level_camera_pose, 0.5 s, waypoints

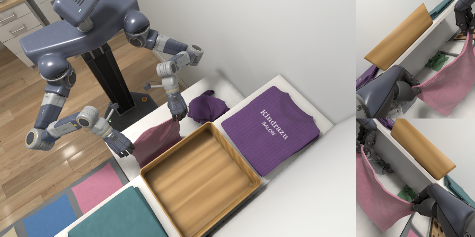R -219 957 238, 18 98 -13, 78 -22 -59, 0, tips 16 45 125, 22 55 127, 4 49 127, -12 47 122, -28 49 109. L -15 957 385, 7 97 -21, -31 22 92, 0, tips 17 -41 125, 22 -52 126, 4 -47 125, -13 -47 122, -28 -49 110. Base. Camera 1286, 0 93 37, 100 0 0
R445739309518598487578478441000t500500500i500500500m500500500r500500500l500500500 L496739346507597479469522592000t500500500i500500500m500500500r500500500l500500500 B500500500

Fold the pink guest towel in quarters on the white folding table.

R438750319513599491580484443000t506547471i496468484m501485491 L489750356505599486471515594000t505456472i496529484m501512493r500499500
